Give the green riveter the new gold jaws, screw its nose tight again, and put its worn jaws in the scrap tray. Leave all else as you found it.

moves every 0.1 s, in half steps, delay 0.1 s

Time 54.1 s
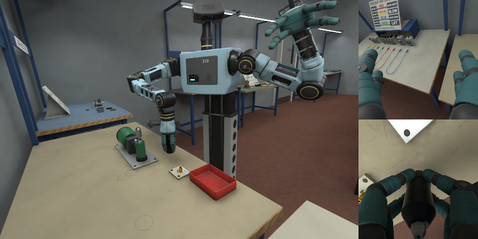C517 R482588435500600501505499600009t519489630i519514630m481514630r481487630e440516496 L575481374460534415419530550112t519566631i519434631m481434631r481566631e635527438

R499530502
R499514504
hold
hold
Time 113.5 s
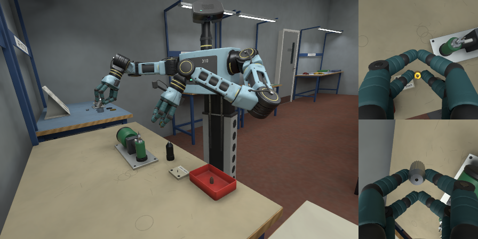C517 R401534465457582462548556567017t518482631i519515630m481505627r481494627e422497562 L473547414446582482468500595000t519505630i519492631m481487632r481512631e570536411

L397500571499508502500t500498499i500503498e396494537
L401506570499506502500e405494543
L419524558499506502500
L442540544
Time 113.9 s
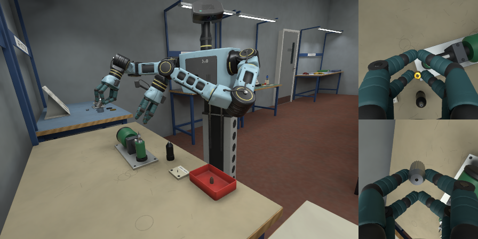C517 R401534465457582462548556567017t518482631i519515630m481505627r481494627e422497562 L454547427446582484472500596000t519505630i519492630m481487632r481512631e551534417

L469544524
L490538511
L500524502
hold
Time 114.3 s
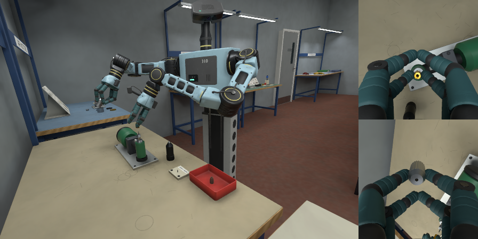C517 R401534465457582462548556567017t518482631i519515630m481505627r481494627e422497562 L446554432445582484474501596000t519505630i519492630m481487632r481512631e546535421

Rt500516494i501476489
hold
hold
hold
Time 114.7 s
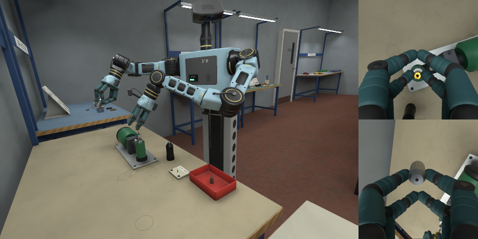C517 R401534465457582462548556567017t518482631i519516631m481505627r481494627e422497562 L446555432445582484474500596000t519505630i519492630m481487632r481512631e546536421

hold
hold
L504498499i500503499
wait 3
L504500501
L503502503
L503504503
L503506503
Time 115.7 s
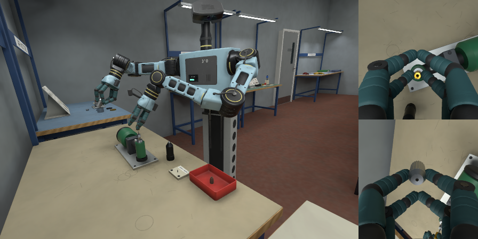C517 R401534465457582462548556567017t518482631i519516631m481505627r481494627e422497562 L446556432444582484474500596000t519505630i519492630m481487632r481512631e547536421

L504508501i500504499
L504510499
L504512499
L504516499
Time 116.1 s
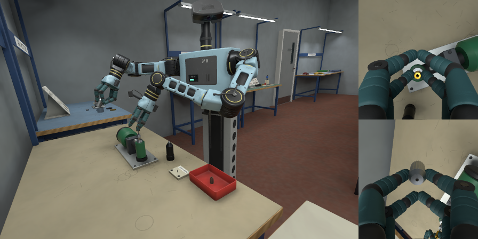C517 R401534465457582462548556567017t518482631i519516631m481505627r481494627e422497562 L446557433444582485474500596000t519505630i519492630m481487632r481512631e547536421

L504516501
L502516501
hold
hold
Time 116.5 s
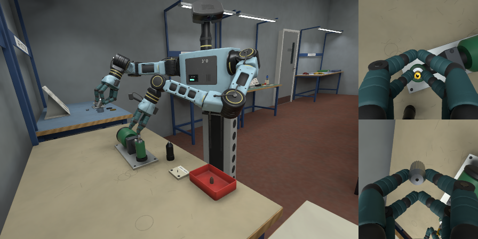C517 R401534465457582462548556567017t518482631i519516631m481505627r481494627e422497562 L446560432444582484474500596000t519505630i519492631m481487632r481512631e548537422

hold
hold
Lt500504502i500498501m500502500r500498500
Lt500527507i500476506m500481505r500520505
Lt500545504i500451503m500456502r500545502
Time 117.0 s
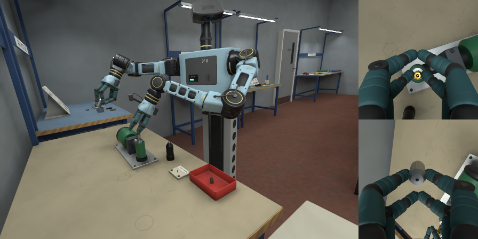C517 R401534465457582462548556567017t518482631i519516631m481505627r481494627e422497562 L446561432444582484474500596001t519508632i519491631m481486632r481513632e548538422

Lt500550498i500447498m500451498r500551498
Lt500536494
hold
hold
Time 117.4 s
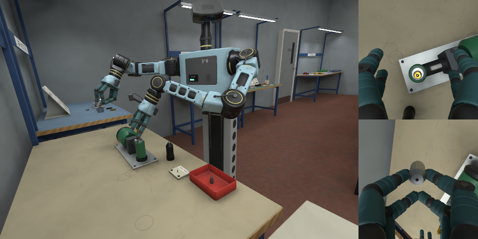C517 R401534465457582462548556567017t518482631i519516631m481505627r481494627e422497562 L446561432444582484474500596108t519562632i519438632m481439633r481562633e548538422

Lm500497499
Li500499500
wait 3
L504492499
L504480501
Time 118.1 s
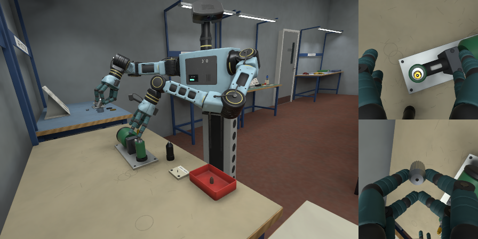C517 R401534465457582462548556567017t518482631i519516631m481505627r481494627e422497562 L446561432444582484474500596112t519566631i519434631m481434631r481566631e548538422

R508498498500498500500 L508462498
R517500492503496497500 L511442493500498500500e490484494
R531502483507490494500 L530432479500492500500
R549504470515484492500 L555430461502486500500
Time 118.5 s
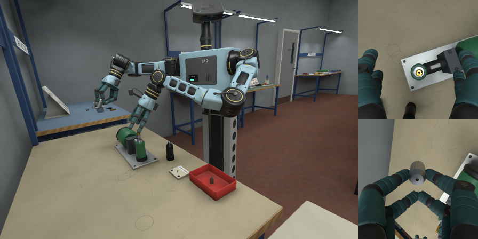C517 R403534465458583462548555568017t518482631i519516631m481505627r481494627e422497562 L447554432444582484473500596112t519566631i519434631m481434631r481566631e547536421

R567508460518478490500 L577442443502478500500
R583510450524472486500 L593456431502474500500
R588512445525470486500 L600468426500472498500
R592512444527468485500 L604474425500470498500e578482457
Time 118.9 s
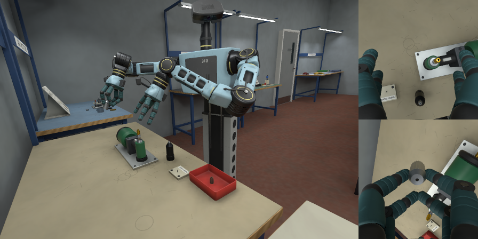C517 R414536458469589467541543580017t518482631i519516631m481505627r481494627e420497552 L460544422447582478461499592112t519566631i519434631m481434631r481566631e554534415

R592514444527468485500 L603478423500470498500
R592514444527466483500e507490398 L603478423501470498500
R593514441527466483500 L606478424501470498500
R591514442525468484500 L604478425501470498500
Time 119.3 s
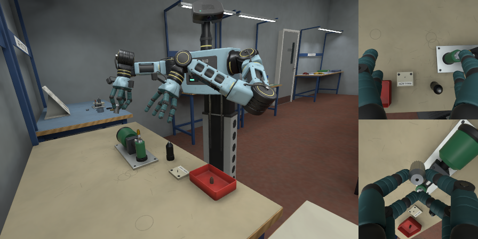C517 R430539448483596479527525593017t518482631i519516631m481505627r481494627e419497535 L478540408451582469446499584112t519566631i519434631m481434631r481566631e568531409

R592516444525468486500 L604478425500470498500
R592522444525468486500 L603478423501470498500
R585530450524470486500 L603478423500470498500e580482498
R570542457520476487500 L603478423501470498500
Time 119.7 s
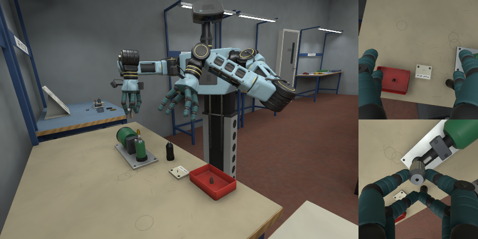C517 R446543438495600493509508599017t518482631i519516631m481505627r481494627e424496516 L496536395458582462432499573112t519566631i519434631m481434631r481566631e583529406

R547548473512484491500 L598478428499472496500
R524544488 L590480436499474496500
R508530498 L572482448500478498500
R501516504 L551488464500484498500
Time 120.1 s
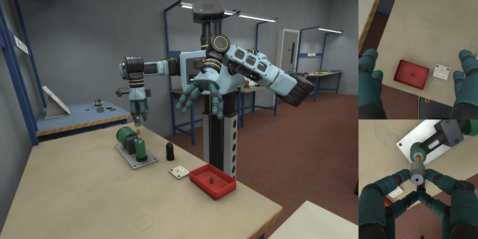C517 R454550433500600501500499600017t518482631i519516631m481505627r481494627e429500505 L513533382465583456421499561112t519566631i519434631m481434631r481566631e597525407

L532492478500490498500
L516496490
hold
hold
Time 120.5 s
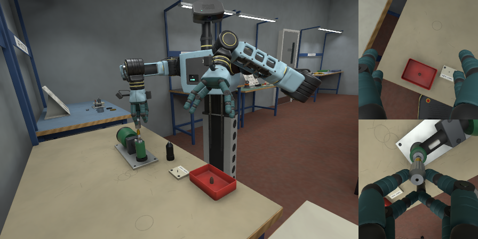C517 R454552433500600500500500600017t518482631i519516631m481505627r481494627e429501505 L518531378468583454418500557112t519566631i519434631m481434631r481566631e603522408

hold
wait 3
R497498505 L499498504
L497498507
hold
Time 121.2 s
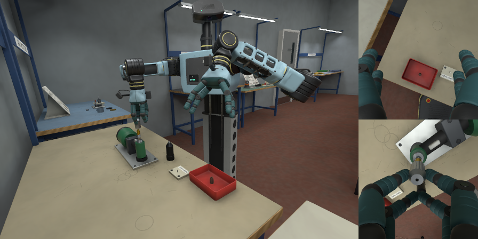C517 R454552433500600500500500600017t518482631i519516631m481505627r481494627e429501506 L518531378469583454418500557112t519566631i519434631m481434631r481566631e603522408

hold
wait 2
R500500502
R501504504
R501506504
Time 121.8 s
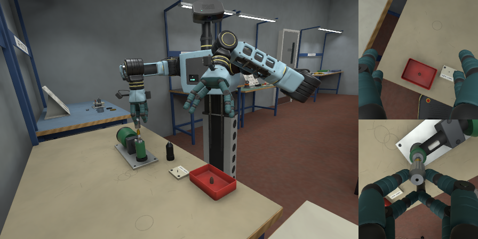C517 R454552433500600500500500600017t518482631i519516631m481505627r481494627e429501506 L518531378469583454418500557112t519566631i519434631m481434631r481566631e602522408

R499510504
R499510504
R501512504
R501512504
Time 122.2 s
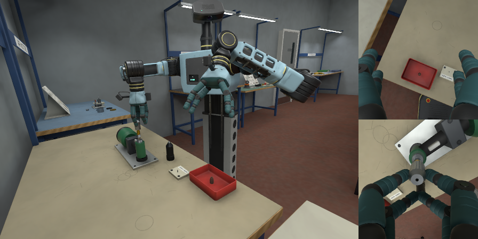C517 R454554433500600500500500600017t518482631i519516631m481505627r481494627e429501506 L518531378469583454418500557112t519566631i519434631m481434631r481566631e602522408

R500512502
R500512502
R500512502
R501512504
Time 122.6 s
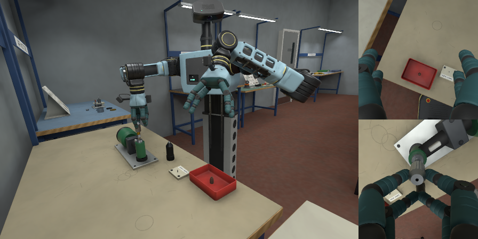C517 R454556433500600500500500600017t518482631i519516631m481505627r481494627e429503506 L518531378469583454418500557112t519566631i519434631m481434631r481566631e602522408

R501510504
R501512504
R500512502
R500512502
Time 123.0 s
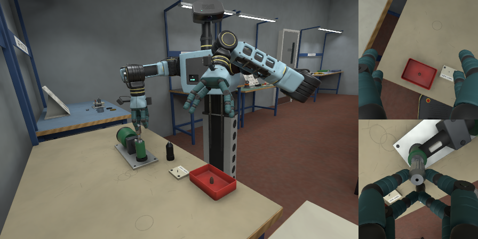C517 R454559433500600500500500600017t518482631i519516631m481505627r481494627e429504506 L518531378469583454418500557112t519566631i519434631m481434631r481566631e602522408

R500512502
R499512502
R499512504
R501508504
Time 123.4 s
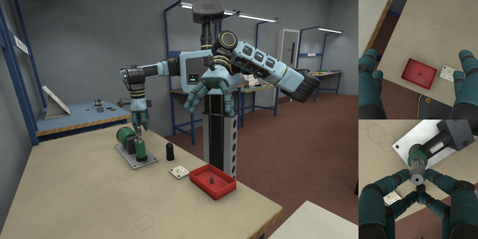C517 R454561433500600500500500600017t518482631i519516631m481505627r481494627e429505506 L518531378469583454418500557112t519566631i519434631m481434631r481566631e602522408

R501506504
R500498502
hold
hold
hold
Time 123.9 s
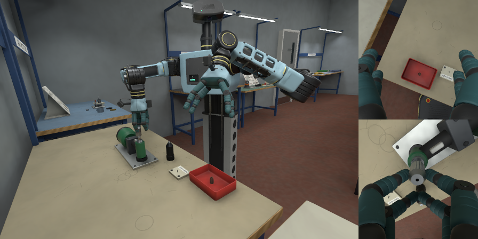C517 R454561433500600500500500600017t518482631i519516631m481505627r481494627e429505506 L518531378469583454418500557112t519566631i519434631m481434631r481566631e602522408

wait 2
R500502500500518500500
R499504496500542500500
R498504490500582500500
R492504485500614500500
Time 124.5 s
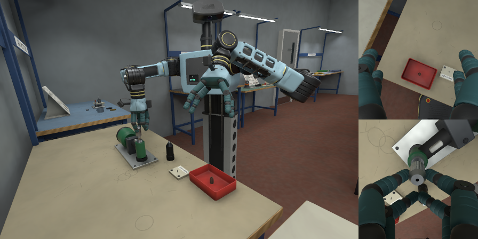C517 R454561433500600500506500600017t518482631i519516631m481505627r481494627e429505506 L518531378469583454418500557112t519566631i519434631m481434631r481566631e602522408

R488504484500636500500e509508488
R484504485500644500500e508504490
R481504488500646500500e506504492
R478504493500646500500e505508495
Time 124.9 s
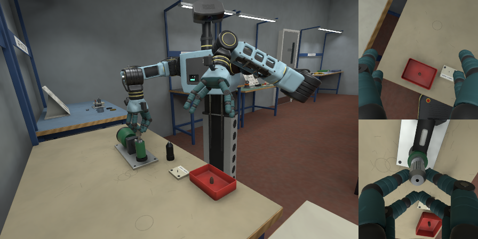C517 R452561430500600500575500567017t518482631i519516631m481505627r481494627e431506504 L518531378469583454418500557112t519566631i519434631m481434631r481566631e602522408

R475504500498646500500e500506500
R474504504498646500500e497506505
R474504510498646500500e494508510
R476504514500646500500e493512516
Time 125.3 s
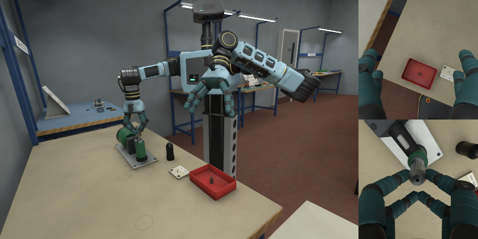C517 R449561429500600500600500496017t518483631i519516631m481505627r481494627e431507503 L518531378469583454418500557112t519566631i519434631m481434631r481566631e602522408

R478504520500646500500e491510516
R483504523500648500500e490512521
R487504525500648500500e489510523
R492504528500646500500e490512521
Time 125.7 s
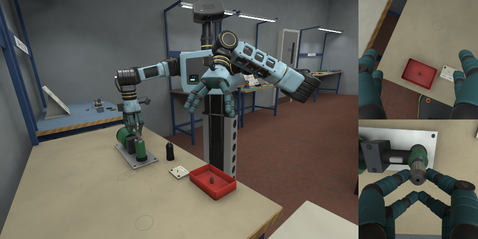C517 R445561431500600500552500414017t518483631i519516631m481505627r481494627e430508506 L518531378469583454418500557112t519566631i519434631m481434631r481566631e602522408

R497504530500646500500e490510521
R502502528500646500500
R508502527500646500500
R514502524500646500500
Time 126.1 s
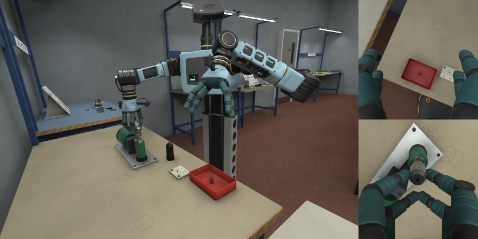C517 R445561434500600499466500406017t518483631i519516631m481505627r481494627e428510510 L518531378469583454418500557112t519566631i519434631m481434631r481566631e602522408

R517502521502646500500e499512506
R520500516502646500500
R521500512502646500500
R522500507500646500500
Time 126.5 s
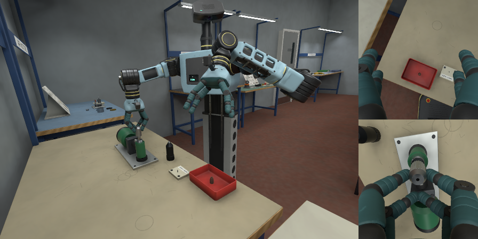C517 R447561437500600499410500456017t518483631i519516631m481505627r481494627e427512512 L518531378469583454418500557112t519566631i519434631m481434631r481566631e602522408

R523500501500646500500e508514492
R520500497500638500500e511512485
R514500497500596500500e508508490
R506500501500550500500
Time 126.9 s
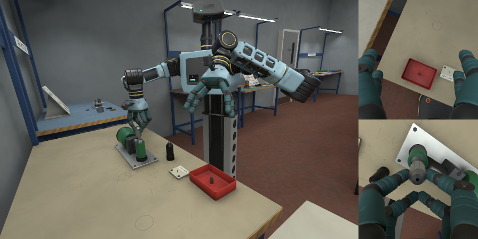C517 R451561437500600500409500541017t518483631i519516631m481505627r481494627e429515510 L518531378469583454418500557112t519566631i519434631m481434631r481566631e602522408

hold
hold
hold
R501500504500498500500t500511496i500481492m500492496r500508496
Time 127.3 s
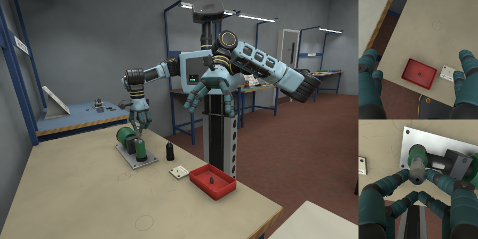C517 R452561437500600500426500568017t518483631i519516631m481505627r481494627e429515510 L518531378469583454418500557112t519566631i519434631m481434631r481566631e602522408

R499500506500496500500t500504499i500493498m500497499r500503499
R499500506500492500500t500499500i500501500m500501500r500499500
R499500506500486500500t500497500i500503500m500503500r500497500
R497500507500468500500t500496500i500505500m500505500r500495500
R492500508500446500500t500495500i500506500m500511502r500490502
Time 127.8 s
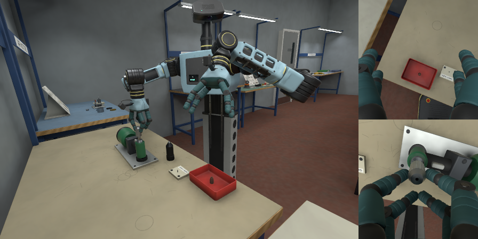C517 R452561437500600500424500565021t518480631i519518631m481507628r481492628e429515510 L518531378469583454418500557112t519566631i519434631m481434631r481566631e602522408

R486498509500414500500t500497500i500504500m500511503r500489503
R481498508500386500500t500501500m500510503r500490503
R481498505500368500500t500502500e493480504
R478500501500362500500t500501500m500504501r500496501
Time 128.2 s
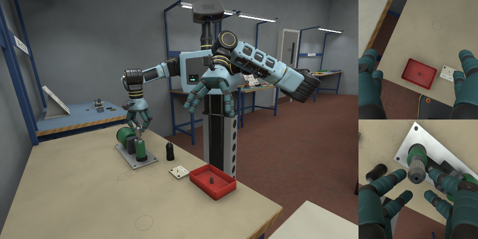C517 R450561438500600500403500525030t518476631i519523631m481518630r481482630e428514511 L518531378469583454418500557112t519566631i519434631m481434631r481566631e602522408

R479498497500360500500
R480498492500360500500
R483498488500360500500r500499500
R486500485500360500500
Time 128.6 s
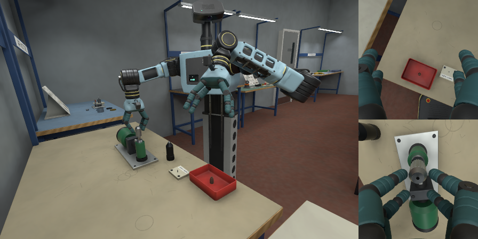C517 R446561437500600500417500444029t518477631i519523631m481522631r481478631e427512512 L518531378469583454418500557112t519566631i519434631m481434631r481566631e602522408

R490500484500360500500e506486482
R495498481500360500500e508482480
R499498480500360500500
R504498481498360500500
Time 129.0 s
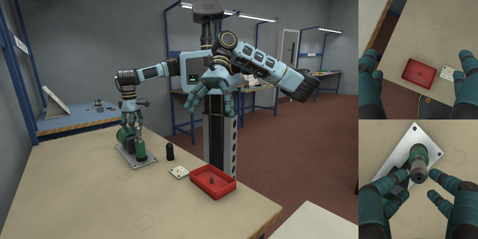C517 R444562434500600500487500401029t518477631i519523631m481522631r481478631e428509509 L518531378469583454418500557112t519566631i519434631m481434631r481566631e602522408

R508500482498360500500
R513500485500360500500
R516498488500362500500
R521498491500362500500e509492486
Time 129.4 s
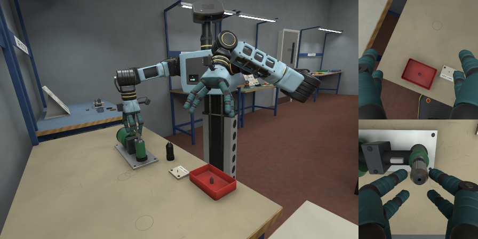C517 R445562430500600500566500425029t518477631i519523631m481522631r481478631e430508506 L518531378469583454418500557112t519566631i519434631m481434631r481566631e602522408

R521498495498360500500e506488488
R522498499498360500500e504488491
R524500505500360500500e504492491
R523498509500360500500
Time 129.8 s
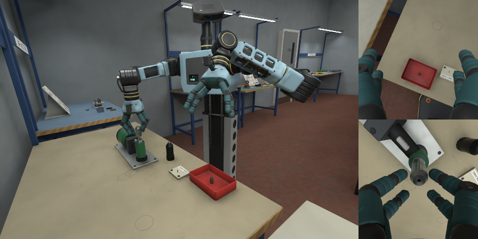C517 R449561429500600500600500499029t518477631i519523631m481522631r481478631e431507504 L518531378469583454418500557112t519566631i519434631m481434631r481566631e602522408

R520498514500360500500
R516498517500360500500
R513500520500362500500
R509500522500368500500e492492510
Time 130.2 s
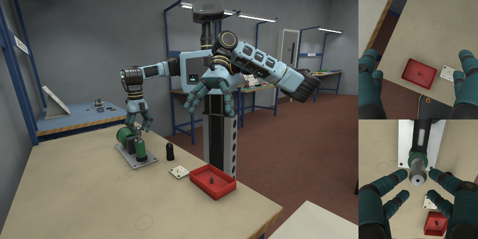C517 R452561430500600500567500575029t518477631i519523631m481522631r481478631e431506504 L518531378469583454418500557112t519566631i519434631m481434631r481566631e602522408

R506500517500408500500
R502498510500452500500
hold
hold
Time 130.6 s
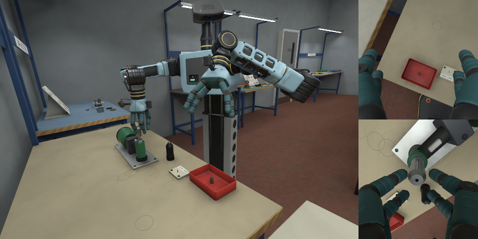C517 R454562433500600500512500599029t518477631i519523631m481522631r481478631e430505506 L518531378469583454418500557112t519566631i519434631m481434631r481566631e602522408

hold
Rt500505500i500495500m500495500r500505500
R501498504500504500500
Rt500505500i500495500m500495500r500505500
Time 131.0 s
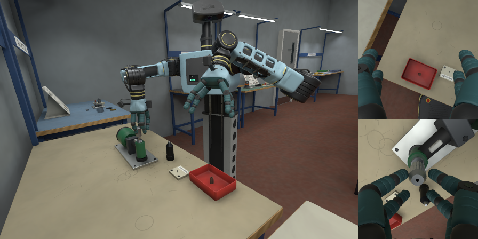C517 R454561433500600500511500599025t518480631i519521631m481520631r481480631e430505505 L518531378469583454418500557112t519566631i519434631m481434631r481566631e602522408

R500500502500504500500t500501500i500495500m500495500r500505500
R500500502498506500500t500500499i500495500m500495500r500505500
R500500502498512500500t500507497i500492497m500493497r500507497
R500498498500528498500t500513496i500484494m500486494r500514494
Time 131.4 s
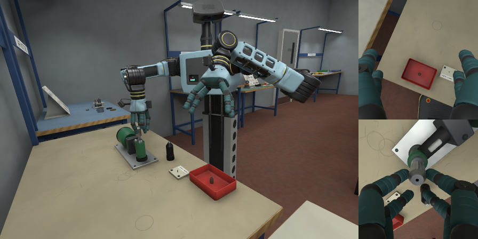C517 R454561433500600500513500599021t518480631i519517632m481515631r481485631e430505505 L518531378469583454418500557112t519566631i519434631m481434631r481566631e602522408

R497500495500548498500t500517493i500478489m500481490r500519490
R496500491500582500500t500516494i500479490m500486493r500515493
R491500488500612500500t500516494i500477489m500489494
R487498487500632500500e509500486
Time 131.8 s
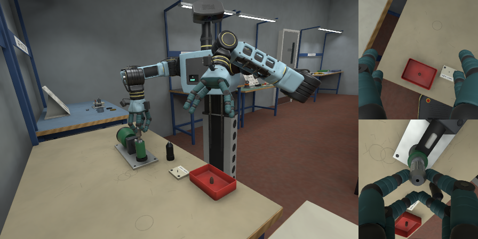C517 R453562431500600500539500592017t518483630i519516631m481506627r481494627e430506505 L518531378469583454418500557112t519566631i519434631m481434631r481566631e602522408

R481498490500640500500
R480498492500640500500
R477498497500640500500
R476498502500640502500
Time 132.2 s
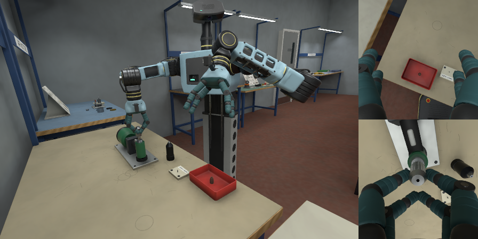C517 R451562429500600500594500535017t518483630i519516631m481506627r481494627e431506503 L518531378469583454418500557112t519566631i519434631m481434631r481566631e602522408

R477498507500640502500
R478500511500640502500e494504512
R479498517498640500500e491504514
R482498521498640500500e490502517
